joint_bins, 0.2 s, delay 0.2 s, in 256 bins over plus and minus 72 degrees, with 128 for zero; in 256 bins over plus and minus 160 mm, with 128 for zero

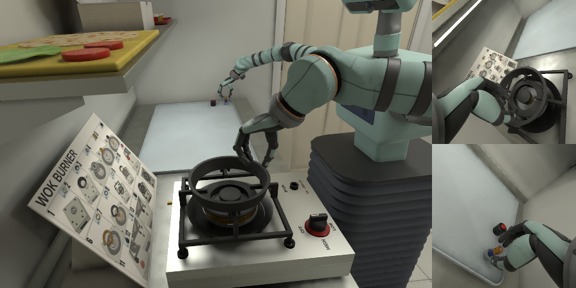R joints 31 94 -54 48 156 -48 -35, 414 -739 56, 0 0 -100, 98 -17 0, 28, tips 12 19 104, 20 60 105, 5 60 105. L joints 94 96 -75 107 127 -65 16, 497 308 257, 0 0 -100, -82 57 0, 22, tips 13 -22 104, 20 -56 105, 5 -56 105. Torso joints 241. Base. Camera 616 755 537, -8 -88 -47, -99 11 -4

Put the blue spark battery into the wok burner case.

128 127 128 127 128 128 128 62 128 131 128 128 124 128 128 124 127 128 128 128 128 128 128 128 67 128 128 128 128 128 128 128 128 128 128 128 128 128
